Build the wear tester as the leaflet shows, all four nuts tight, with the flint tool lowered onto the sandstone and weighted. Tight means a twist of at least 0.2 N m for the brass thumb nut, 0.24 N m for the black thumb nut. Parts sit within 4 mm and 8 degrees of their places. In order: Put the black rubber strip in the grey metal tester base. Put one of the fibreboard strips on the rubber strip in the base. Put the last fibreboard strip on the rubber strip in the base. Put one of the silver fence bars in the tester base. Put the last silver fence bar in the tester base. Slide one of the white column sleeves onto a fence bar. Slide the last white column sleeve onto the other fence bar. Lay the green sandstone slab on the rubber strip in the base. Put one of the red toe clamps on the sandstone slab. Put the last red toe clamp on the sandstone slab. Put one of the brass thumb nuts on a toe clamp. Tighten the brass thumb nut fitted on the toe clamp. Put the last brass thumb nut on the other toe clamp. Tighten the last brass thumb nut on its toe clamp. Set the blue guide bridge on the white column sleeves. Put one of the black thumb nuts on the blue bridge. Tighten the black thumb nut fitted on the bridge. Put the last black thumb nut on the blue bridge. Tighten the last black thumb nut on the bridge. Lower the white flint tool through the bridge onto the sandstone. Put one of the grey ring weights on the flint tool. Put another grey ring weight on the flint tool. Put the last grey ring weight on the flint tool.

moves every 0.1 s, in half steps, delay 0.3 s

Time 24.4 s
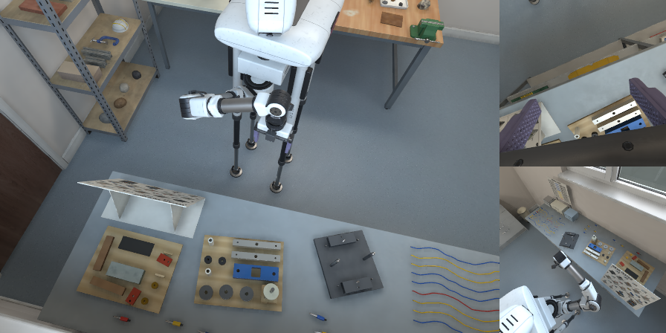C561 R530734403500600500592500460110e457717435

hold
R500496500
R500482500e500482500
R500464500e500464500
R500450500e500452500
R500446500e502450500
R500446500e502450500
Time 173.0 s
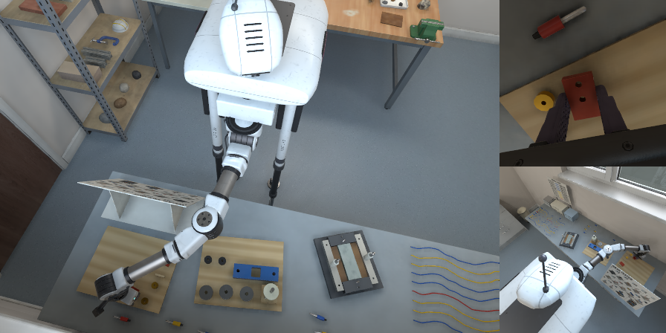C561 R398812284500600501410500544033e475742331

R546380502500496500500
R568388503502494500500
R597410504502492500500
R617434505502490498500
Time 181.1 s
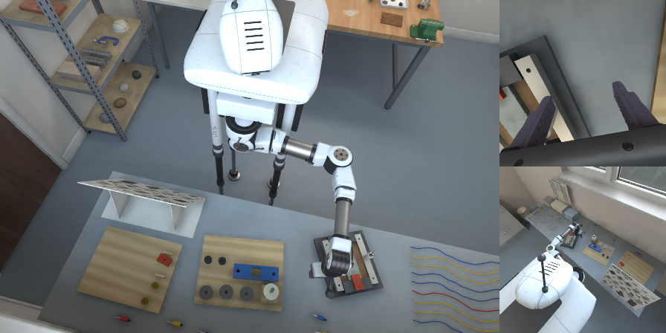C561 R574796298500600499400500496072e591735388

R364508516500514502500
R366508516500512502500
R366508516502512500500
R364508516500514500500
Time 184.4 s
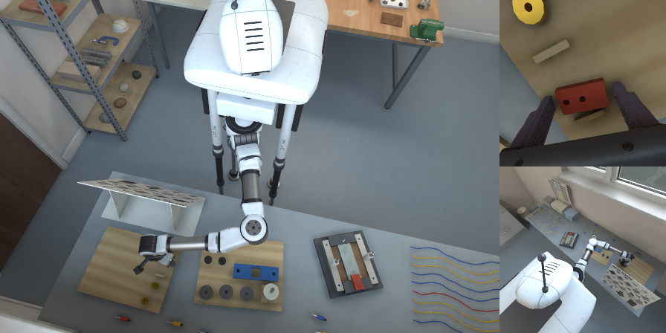C561 R424817318500600501411499546072e514747327

R500500500500500500460
hold
R500500500500500500460
R500500500500500500490
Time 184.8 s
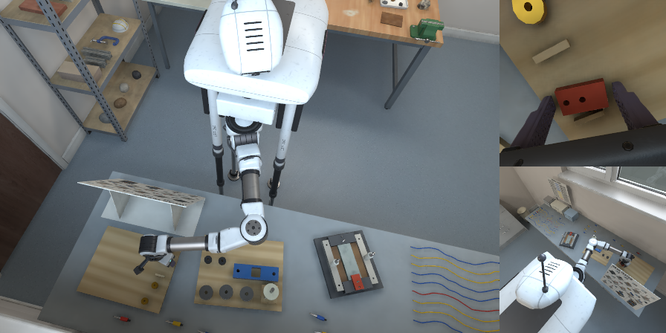C561 R424817318500600501411499546064e514747327

R500498500500500500490
R500486500500500500490
R500474500
R500472500
R500478500
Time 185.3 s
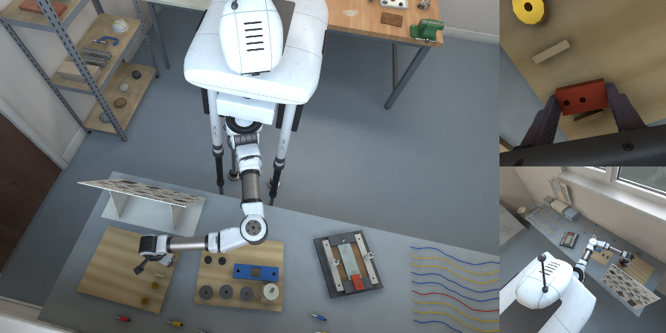C561 R424817318500600501411499545056e514747327

R500486500
hold
hold
hold
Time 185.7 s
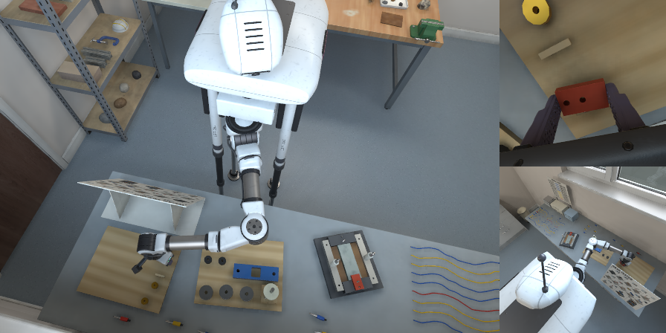C561 R424812318499600501411499545056e514744327

R510478500500496500500
R526456502500490500500
R562446506500478500500
R598452508500466500500
R624468511500458500500
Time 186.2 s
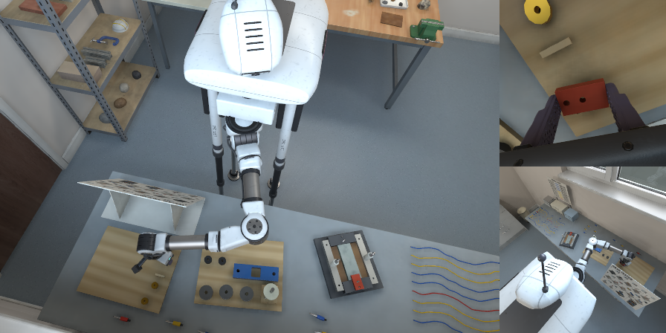C561 R425810318500600501411499545056e515743327

R632482512500456498500e625492541
R634492512500454498500e623498553
R636496513502452498500e621498565
R636496513502452498500e619494575
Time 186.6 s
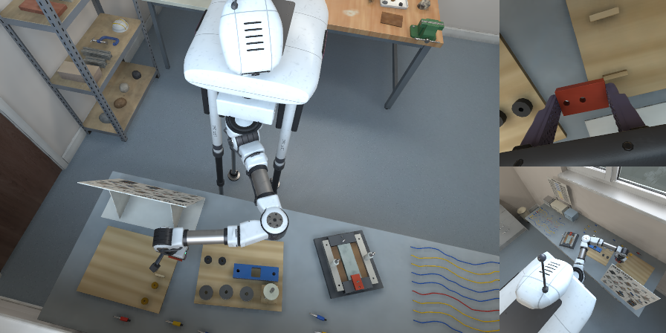C561 R442801319499600500403499524056e533738330

R635498515500454498500e614496584
R635500515500454498500e608498595
R636498513500454500500e600498606
R636498513500454500500e591498613
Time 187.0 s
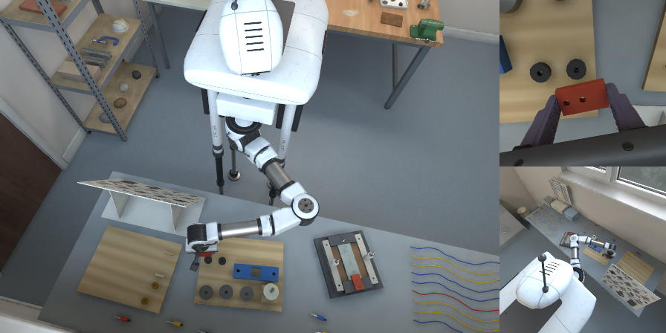C561 R470799321499600500400500491056e558737343

R636498513500454500500e578496616
R634498512500454498500e566498616
R634496512500452498500e555498617
R634496512500454498500e544496615
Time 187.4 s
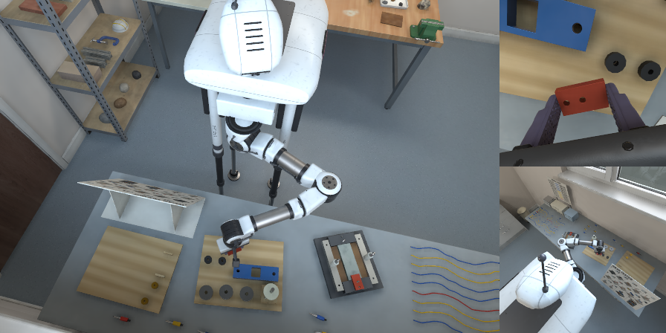C561 R498799324499600499409499459056e579737365

R636496513500454500500
R634498512500454500500
R634498512500454498500
R634498512500454498500
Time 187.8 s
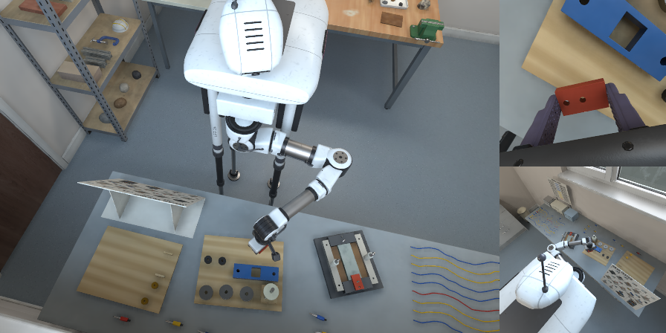C561 R526798326500600499427500431056e591736390

R634498512500454500500
R634496512500454500500
R634496510500454498500e500504549
R634498510500454498500e499504542
